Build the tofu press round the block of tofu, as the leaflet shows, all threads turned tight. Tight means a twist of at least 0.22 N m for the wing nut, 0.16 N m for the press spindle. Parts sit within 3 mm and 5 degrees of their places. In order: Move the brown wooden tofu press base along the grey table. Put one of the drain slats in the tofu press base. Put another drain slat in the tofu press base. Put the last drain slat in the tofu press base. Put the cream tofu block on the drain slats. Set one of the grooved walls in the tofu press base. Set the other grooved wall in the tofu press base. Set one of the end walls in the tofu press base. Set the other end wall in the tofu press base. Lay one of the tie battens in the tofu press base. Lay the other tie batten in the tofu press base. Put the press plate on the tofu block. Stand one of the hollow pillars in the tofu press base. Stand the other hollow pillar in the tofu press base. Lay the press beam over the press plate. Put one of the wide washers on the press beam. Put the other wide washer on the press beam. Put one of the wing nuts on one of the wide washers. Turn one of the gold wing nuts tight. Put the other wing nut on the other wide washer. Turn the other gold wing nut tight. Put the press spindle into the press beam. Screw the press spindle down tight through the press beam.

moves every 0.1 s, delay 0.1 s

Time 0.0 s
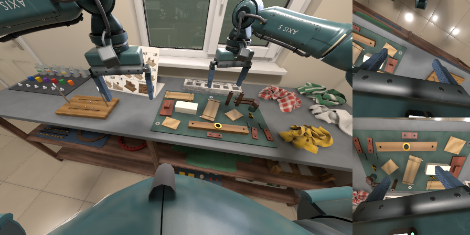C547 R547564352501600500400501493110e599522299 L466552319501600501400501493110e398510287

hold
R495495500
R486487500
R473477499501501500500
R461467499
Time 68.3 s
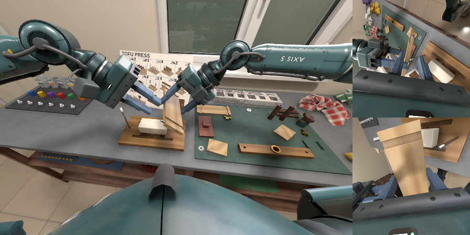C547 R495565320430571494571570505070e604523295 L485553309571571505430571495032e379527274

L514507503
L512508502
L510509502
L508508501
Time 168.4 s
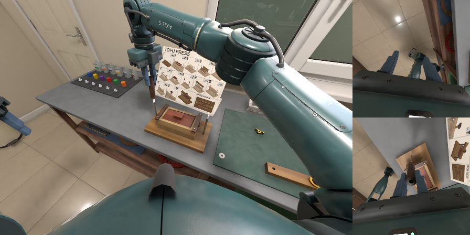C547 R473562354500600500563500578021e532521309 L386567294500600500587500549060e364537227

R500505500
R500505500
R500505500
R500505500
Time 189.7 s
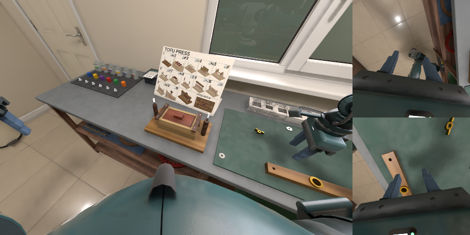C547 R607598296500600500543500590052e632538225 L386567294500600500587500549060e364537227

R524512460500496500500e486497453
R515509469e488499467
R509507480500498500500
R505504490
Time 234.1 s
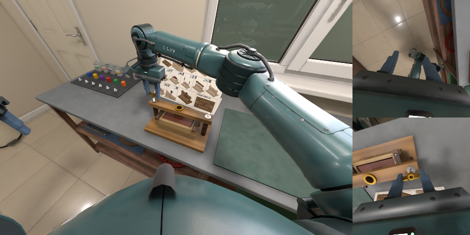C547 R474578354500600499409500541039e535530311 L386567294500600500587500549060e364537227

R500506500501500499500
R500506500
R500505500500500500500
R500500500
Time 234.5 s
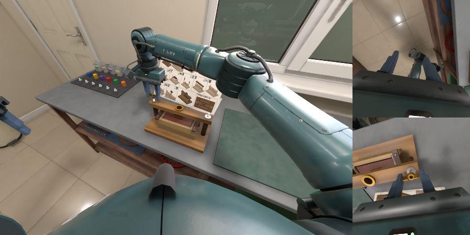C547 R474579354500600500409500541039e535531311 L386566295500600500587500549060e363537227

hold
hold
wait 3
R499500501
R499500502
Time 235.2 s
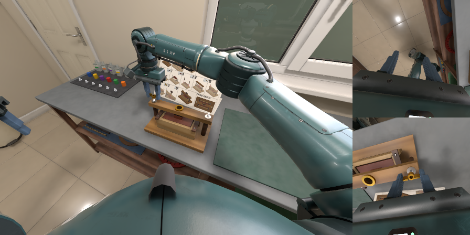C547 R474579354501600500409501541039e535531311 L386567294500600500587500549060e364537227

R498501501
R498501499
R499501498
R500501497
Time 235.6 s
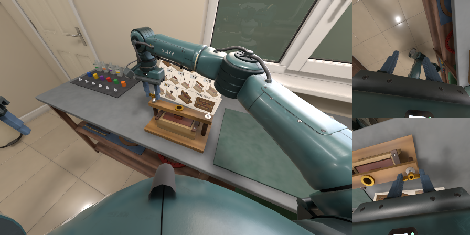C547 R473579354501600500409501541039e534531311 L386566294500600500587500549060e364537227

R501502497
R502501499
R502501500
R502502501
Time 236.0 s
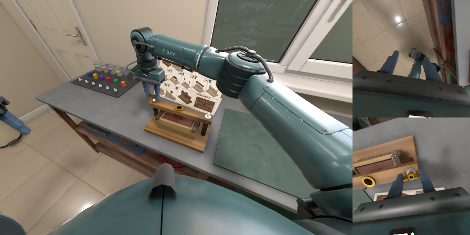C547 R474579354500600500409500541039e536531311 L386567294500600500587500549060e364537227

R501503501
R500503501
hold
R500500500
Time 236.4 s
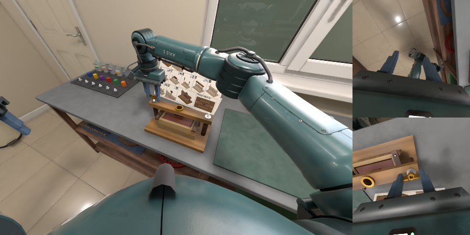C547 R474580354500600500409501541039e535532311 L386567294500600500587500549060e364537227

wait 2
R500501500
R500503500
R500505500
R500505500
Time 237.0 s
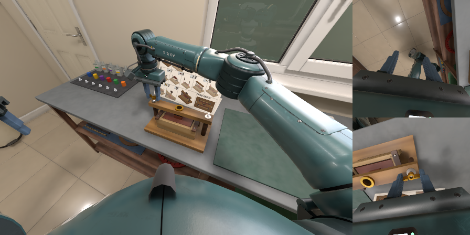C547 R474581354500600500409501541039e535532311 L386567294500600500587500549060e364537227

R500505500
R500505500
R500500500
hold
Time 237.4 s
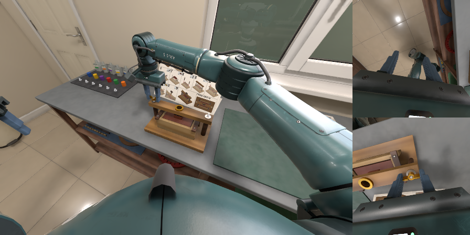C547 R474582354500600500409500541039e535533311 L386566295500600500587500549060e364537227

hold
hold
hold
hold
R500500500500509500500
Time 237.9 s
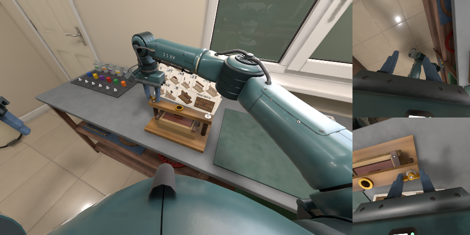C547 R474582354500600500409500541039e535533311 L386567294500600500587500549060e364537227

R500501500500527500500
R500501500500541500500
R501501500500545500500
R501501500500546499500
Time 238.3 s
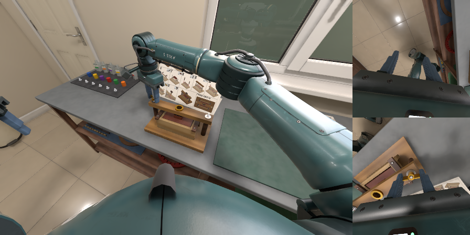C547 R474582354500600500442500582039e536533311 L386567294500600500587500549060e364537227

R500501500499547499500
R500501500500547500500
R500501500500546500500
R501502500499546500500
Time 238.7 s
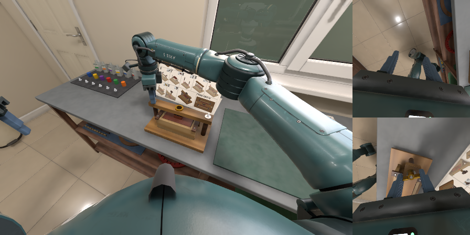C547 R473582354500600500501500600039e536533311 L386567294500600500587500549060e364537227

R501501500499546500500
R500501500499545500500
R500501500499546500500
R500501500499546500500
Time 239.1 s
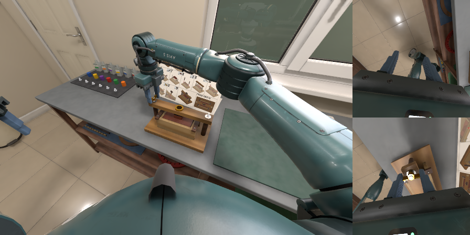C547 R474582354500600501565499576039e536533311 L386567294500600500587500549060e364537227

R500501500499546500500
R500502500499546500500
R500501500499546500500
R500501500500547500500
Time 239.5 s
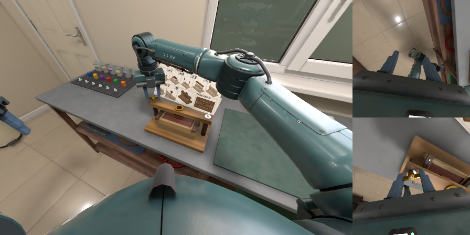C547 R474582354501600500599499516039e535532311 L386566295500600500587500549060e364537227

R500501500500545500500
R500501500499530500500
R500501500500512500500
hold
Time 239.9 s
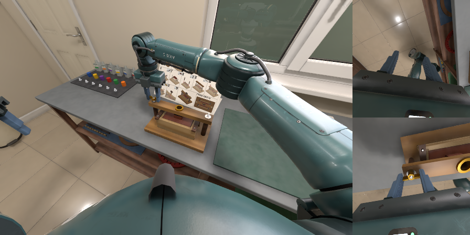C547 R474582354501600501593500463039e536532311 L386567294500600500587500549060e364537227

hold
R500501500500500500510
hold
hold
hold
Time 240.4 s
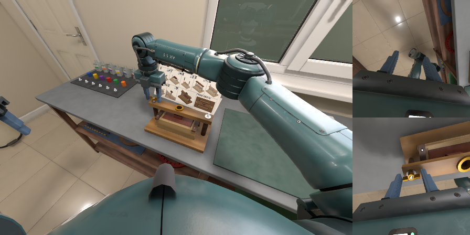C547 R474583354501600500593499462049e535532311 L386567294500600500587500549060e364537227

hold
R498497493
R495495484
R503495481
R515498483499500500500
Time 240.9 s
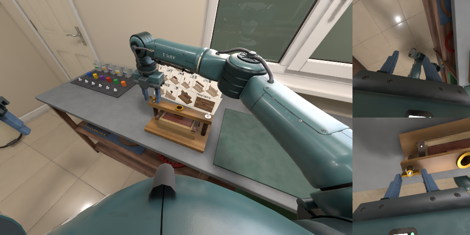C547 R473581349501600501593500463049e539532312 L386567294500600500587500549060e364537227

R513500494
R502500506
R496500514
R498501519
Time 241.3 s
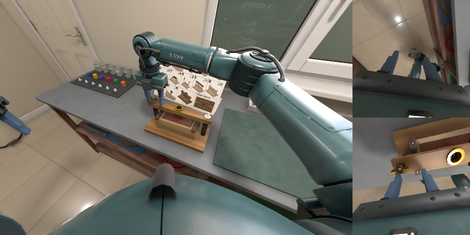C547 R476581348500600500593500462049e542532313 L386566294500600500587500549060e363537227

R505501520
R512500521
R517500515
R518500506
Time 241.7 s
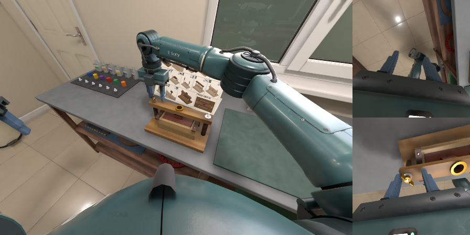C547 R478581356501600499593499463049e538532312 L386567294500600500587500549060e364537227

R517500497
R515500489
R509500482
R501500478
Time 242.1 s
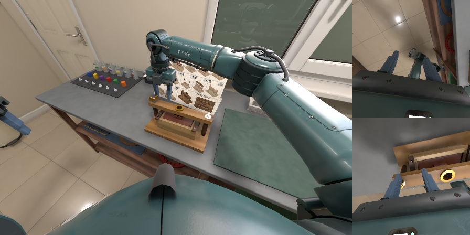C547 R485581355501600500593499462049e547532313 L386567294500600500587500549060e364537227

R493500477
R488500479
R483500486
R481500494
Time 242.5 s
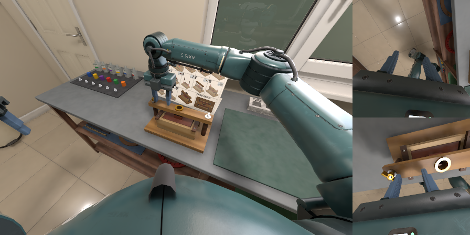C547 R482581346501600500593499462049e549532314 L386566294500600500587500549060e363537227

R483501503
R486501511
R491500518
R498500522
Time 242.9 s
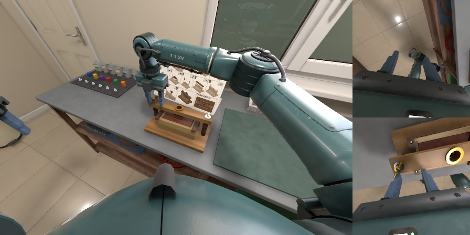C547 R476581347501600499593499462049e543532313 L386566294500600500587500549060e363537227

R506500522
R512500520
R511500513
hold
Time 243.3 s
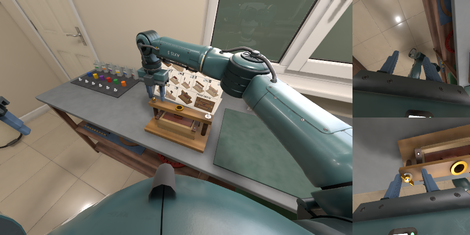C547 R478581356501600499593499463049e539532312 L386567294500600500587500549060e364537227

hold
hold
R508501502
R516501502
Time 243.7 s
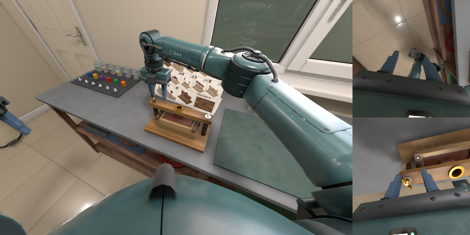C547 R479581357501600500593499463049e539532312 L386567294500600500587500549060e364537227

R518500496
R514500488
R507500481
R500500478
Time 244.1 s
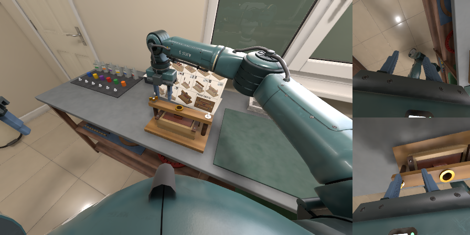C547 R486582354501600500593499462049e550532314 L386567294500600500587500549060e363537227

R492500478
R487500480
R482500487500499500500
R481500496
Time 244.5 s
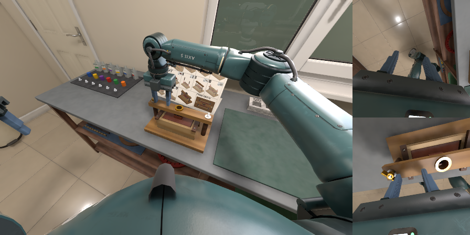C547 R482582345501600500593499462049e549532314 L386566294500600500587500549060e363537227

R483501505
R486501512
R493500518
R500500523
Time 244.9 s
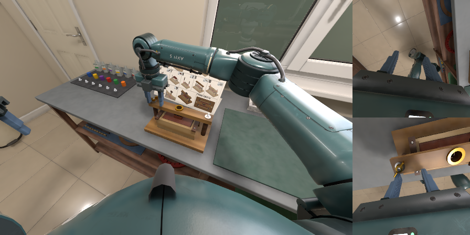C547 R476582347501600500593499463049e542532313 L386566294500600500587500549060e363537227

R508500523
R513500520
R517500513
R519500504
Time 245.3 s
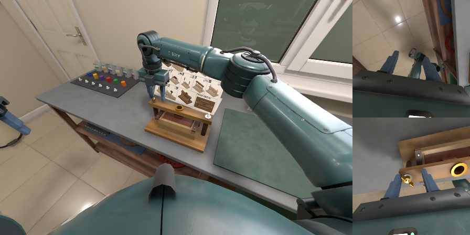C547 R479582357501600500593499463049e540532312 L386567294500600500587500549060e364537227

R517500495
R514500488
R507500481
R500500477
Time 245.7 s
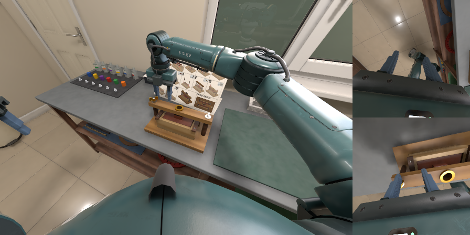C547 R486582354501600500593500463049e550532314 L386567294500600500587500549060e364537227

R492500477
R486500481
R482500487
R481501496
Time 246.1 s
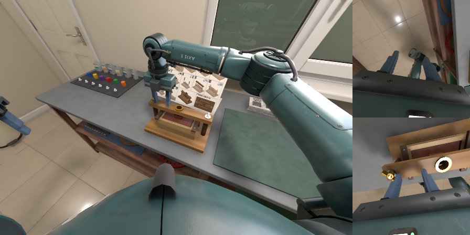C547 R483582346501600500593499463049e551532314 L386566294500600500587500549060e363537227

R480501506
R481501514
R488500520
R496500522
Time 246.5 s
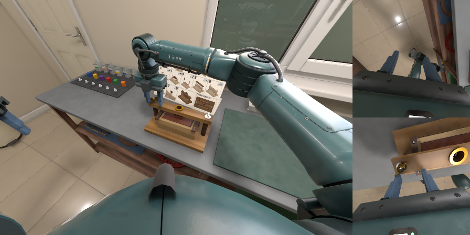C547 R475582348501600500593499463049e541532313 L386566294500600500587500549060e363537227

R500500515
hold
hold
R500500500
